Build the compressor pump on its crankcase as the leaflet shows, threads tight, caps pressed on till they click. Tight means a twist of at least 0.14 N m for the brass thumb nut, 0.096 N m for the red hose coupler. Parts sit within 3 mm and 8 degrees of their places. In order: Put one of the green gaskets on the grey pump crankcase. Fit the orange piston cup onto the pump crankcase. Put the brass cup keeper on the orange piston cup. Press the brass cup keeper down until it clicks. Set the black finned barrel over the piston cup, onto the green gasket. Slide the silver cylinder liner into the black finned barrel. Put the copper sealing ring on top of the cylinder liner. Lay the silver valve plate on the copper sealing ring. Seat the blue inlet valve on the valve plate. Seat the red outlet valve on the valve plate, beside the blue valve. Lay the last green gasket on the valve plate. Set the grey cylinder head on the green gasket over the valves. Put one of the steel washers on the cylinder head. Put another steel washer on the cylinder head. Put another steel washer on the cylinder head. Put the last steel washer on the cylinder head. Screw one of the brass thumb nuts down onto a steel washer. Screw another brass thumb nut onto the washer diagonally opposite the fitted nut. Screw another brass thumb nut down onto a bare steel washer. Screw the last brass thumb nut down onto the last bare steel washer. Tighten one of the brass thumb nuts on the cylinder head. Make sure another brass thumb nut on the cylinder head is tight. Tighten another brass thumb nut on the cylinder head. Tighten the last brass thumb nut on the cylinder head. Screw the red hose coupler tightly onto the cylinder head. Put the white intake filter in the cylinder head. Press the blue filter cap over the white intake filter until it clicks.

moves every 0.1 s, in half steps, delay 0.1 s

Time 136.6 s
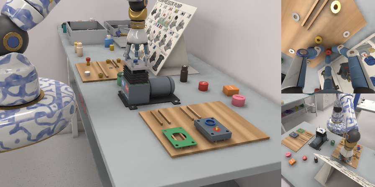C524 R497592546500600500584500555025t500479647i517510646m482510647e462490483

hold
Rt500505500i496498500m505497500
hold
Rt500506500i496497500m505497500
Rt500506500i496497500m506497500
Rt500505500i496497500m505497500
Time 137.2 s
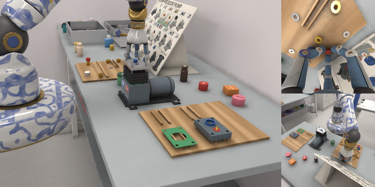C524 R497592546500600500584500555016t500484647i514508647m486507647e462490483

Rt500501500i498499500m506497500
Rt500503498i496498498m505497497
Rt500507496i492495495m509495494
Rt500509496i490494494m510494493
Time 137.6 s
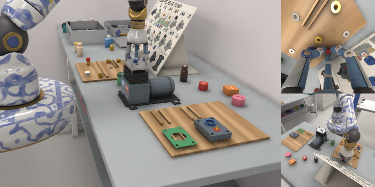C524 R497592546500600500584500555012t500486647i513507647m489506648e462490483

Rt500507497i492496496m508496495
Ri492496496
hold
Rm508495495
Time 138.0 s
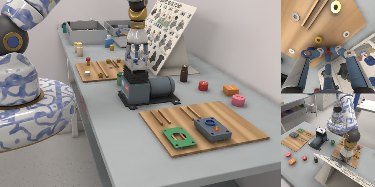C524 R497592546500600500584500555010t500487647i512507647m489506647e462490483

Rm509495495
Ri491496495
R500488500t500507496i491495495
R500466500
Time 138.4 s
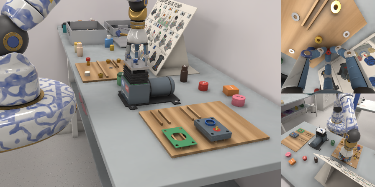C524 R497592546500600500584500555010t500487647i512507646m489506647e462490483

R500446487500502500500
R500434462500506500500i490495495m510494495
R500434436500510500500
R502440418500512500500t500508496i489494494m511494494
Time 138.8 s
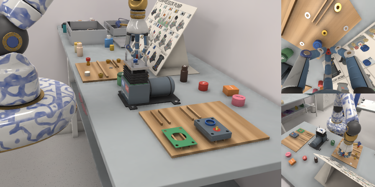C524 R497580540500600500585500552010t500487646i512507646m489506647e459484478

R503444411499514503500
R502446407499516503500
R502448407498516501500
R502446407498516501500
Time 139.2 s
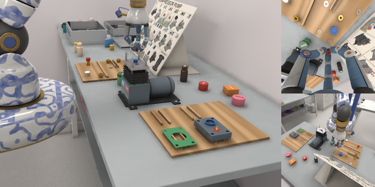C524 R497567520500600501591500542010t500488646i512507646m489506647e452471464

R502446407498514501500
R503448404498514501500
R503452404499516503500
R502458403499516503500
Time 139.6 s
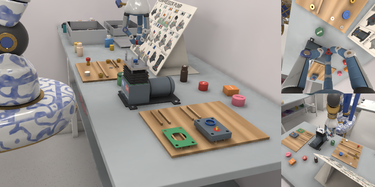C524 R498556500500600501595499532010t500488646i512507646m489506647e441463452

R504470397498516501500
R503482395498518501500
R503496400498516501500
R502510409498514501500
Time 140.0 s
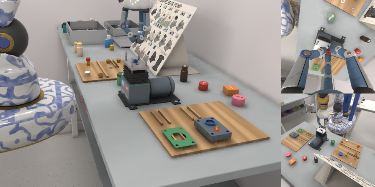C524 R499550478500600501598500520010t500488646i512507646m489506647e431460443

R501522434498512501500
R501532469
R501530493
hold
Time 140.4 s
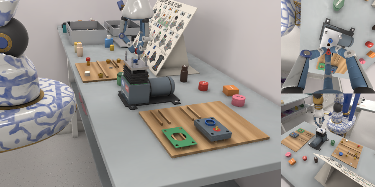C524 R499556466499600501599500513010t500488646i512507646m489506647e429459440

hold
R500500500
hold
R500502500
R500506500
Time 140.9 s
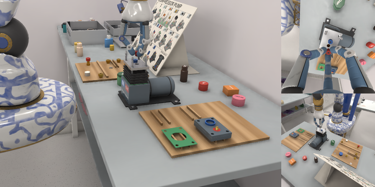C524 R499557466500600500599500513010t500488646i512507646m489506647e430459441

R500510500
R500512500
R500512500
R501510502
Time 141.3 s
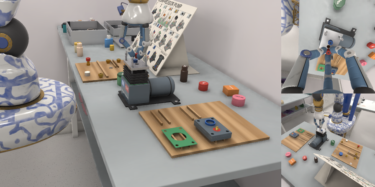C524 R499558466500600500599500513010t500488646i512507646m489506647e431459441

R501510502
R500510500
R500510500
R500510500
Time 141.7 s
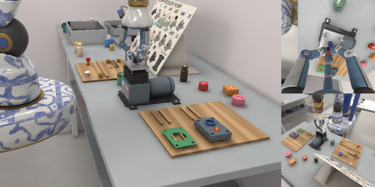C524 R499561466500600500599500513010t500488646i512507646m489506647e432460441

R500510500
R500508500
R497506499
hold
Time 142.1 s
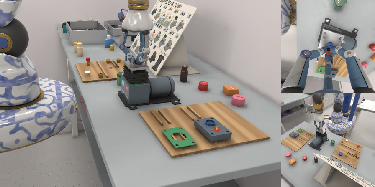C524 R499563466500600500599500513010t500488646i512507646m489506647e433460442

R500498500
hold
hold
hold
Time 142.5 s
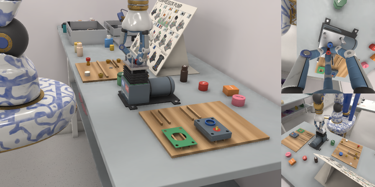C524 R499563466500600500599500513010t500488646i512507646m489506647e433460442

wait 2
Rt500505498i493496496m507496496
Rt500501499i498499499m502499499
Rt500499500i501500500m499500500
Rt500499500i501501500m499501500
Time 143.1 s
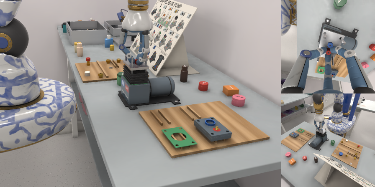C524 R499563466500600500599500513011t500487646i513507646m489506647e433460442

Rt500498500i502501500m498501500
Rt500497500i502501500m498501500
Rt500493500i506504500m493504500
Rt500488500i511506500m489507500
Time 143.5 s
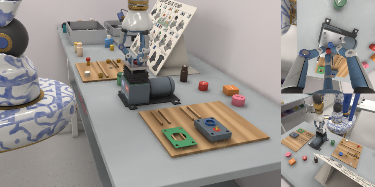C524 R499563466500600500599500513015t500485646i514508646m487507647e433460442

Rt500484500i514508500m486509499
Rt500482500i516509500m484510500
Rt500482500i516509500m484509500
Ri511506500
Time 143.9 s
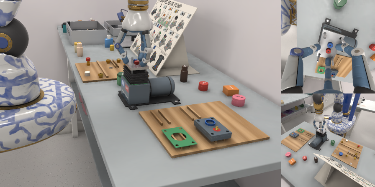C524 R499563466500600500599500513052t500465647i529517647m471517647e433460442

Rm493504500
hold
Ri501501500
hold
R500494500
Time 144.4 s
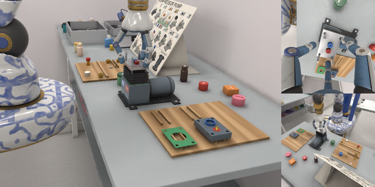C524 R499563466500600500599500513071t500456646i538522646m462522647e433460442

R500476500
R500458496500498500500
R506446484501496502500
R515448471503490501500
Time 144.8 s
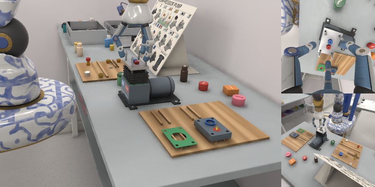C524 R499558466500600500599500514072t500456646i538522646m462522647e430459441

R526470451507480501500
R533492432510472502500
R536510424511470504500
R538522424510470502500
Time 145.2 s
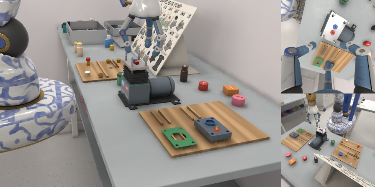C524 R505551454497600506595501531072t500456646i538522646m462522647e431459439

R538534424511470500500
R537544422511470500500
R537550422511470500500
R536550424511470500500
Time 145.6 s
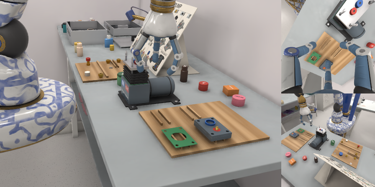C524 R514560437494599515586498552072t500456646i538522646m462522647e442462435

R536550424512470497500
R536548424511472495500
R532546430509474496500
R528540441509478496500
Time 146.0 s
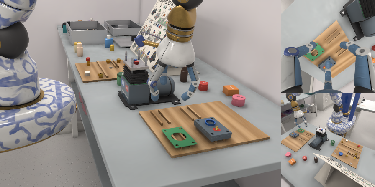C524 R522571421491597522572491569072t500456646i538522646m462522647e457469427

R522528457507484497500
R514518472504488498500
R505508487
hold
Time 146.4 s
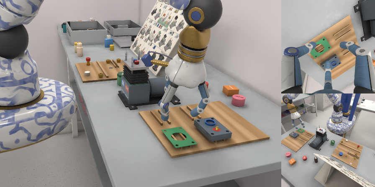C524 R526577412489596526563486576072t500456646i538522646m462522647e465476420

hold
hold
R503516501
R503534501
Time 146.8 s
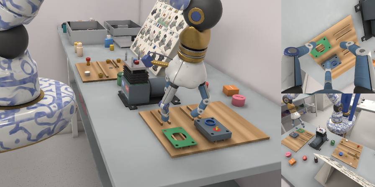C524 R526577412489596526564487576072t500456646i538522646m462522647e465476420

R503544501
R500544500
R500540500
R500532500
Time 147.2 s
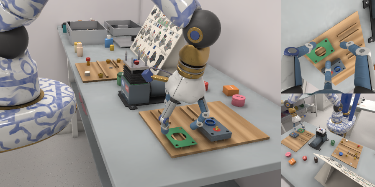C524 R526585412489596526564487576072t500456646i538522646m462522647e469480418

R498518501
hold
hold
hold
Rt500503500i498499500m503498500
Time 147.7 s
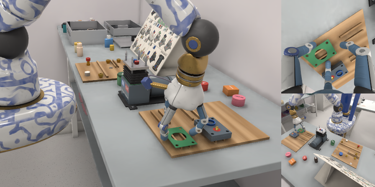C524 R526590412489596526564487576072t500456646i538522646m462522647e471481418

Rt500508500i493496500m507496500
Rt500512500i490494500m511494500
Rt500512500i490494500m511494500
Rt500502499i497498499m503498499
Rt500505498i494496498m507495497
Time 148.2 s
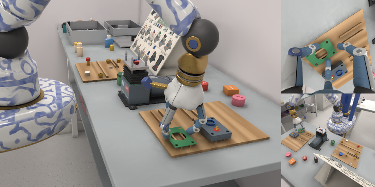C524 R526590412490596526564487576056t500464647i531518647m469519647e470481418

Rt500506498i493496498m509493497
hold
Rm507493498
hold
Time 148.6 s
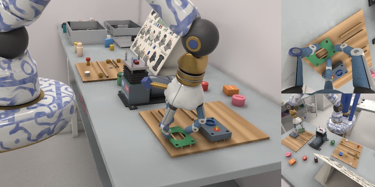C524 R526590412489596526564487576046t500466646i523513645m474519646e471481418

hold
R500492500
R500480500
R500470500
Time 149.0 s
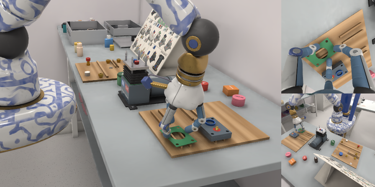C524 R526589412489596526564487576044t500466646i521512644m474519646e470481418

R499462503
R491450519
R483442541
R475442560500502500500
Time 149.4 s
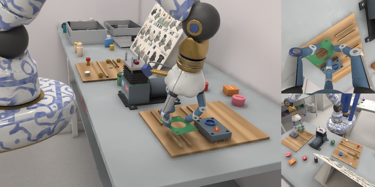C524 R526581414490596526564487576044t500466646i521512644m474519646e466477420

R470444573
R468444578
R468444578
R468446578
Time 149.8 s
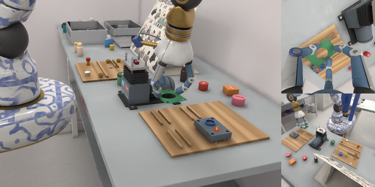C524 R520569427490596525564487575044t500466646i521512644m474519646e455468428

R468446578
R468444578501502502500
R468446578
R469458576
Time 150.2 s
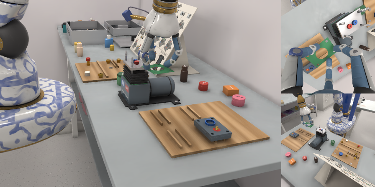C524 R512555446490596525565487575044t500466646i521512644m474519646e443463434

R471470571
R477484556
R482496539
R491500519
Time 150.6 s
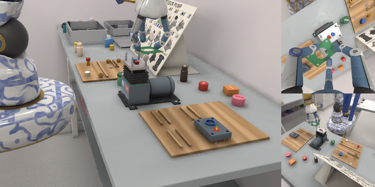C524 R506549460490596525565487575044t500466646i521512644m474519646e435460437

hold
hold
hold
R493504510503504501500
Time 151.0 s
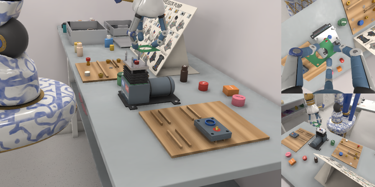C524 R504549464490596525565487575044t500466646i521512644m474519646e434460437

R484508523503506501500
R476510530505508502500
R475510531505508502500
R477510528503506503500
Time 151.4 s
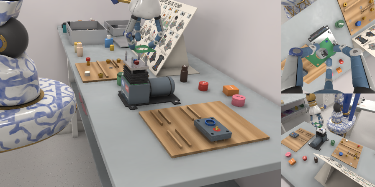C524 R501550468490596528568486572044t500466646i521512644m474519646e432460438

R483508521503506503500
R492504510
hold
hold
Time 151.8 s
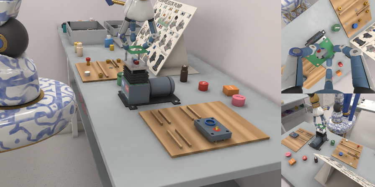C524 R497552473490595530571486569044t500466646i521512644m474519646e430459438

hold
R500504500
R500508500
R500510500
R500508500
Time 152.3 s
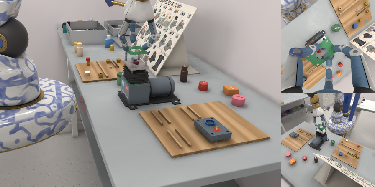C524 R497553473490595530571486569044t500466646i521512644m474519646e431459438

R500506500
R500506500
R500504500
R500504500
